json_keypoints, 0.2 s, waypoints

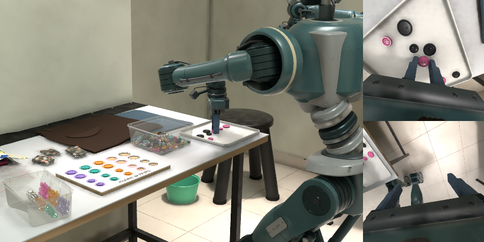R 352 -298 221, 0 0 -100, -5 -100 0, 110. L 441 12 18, 0 -1 -100, 80 -59 0, 27. Base. Camera -876 1332 602, 72 -63 -29, -66 -75 1
{"right": {"points": [352.0, -298.4, 341.3, 355.1, -233.2, 221.5, 348.9, -363.0, 221.1]}, "left": {"points": [440.9, 12.9, 138.0, 459.5, -1.7, 18.1, 421.9, 26.1, 18.0]}, "base": [0.0, 0.0, 0.000]}

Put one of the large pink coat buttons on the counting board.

{"left": {"points": [440.9, 13.0, 138.3, 457.5, -0.1, 18.3, 424.0, 24.7, 18.2]}, "base": [-0.2, 0.0, 0.000]}
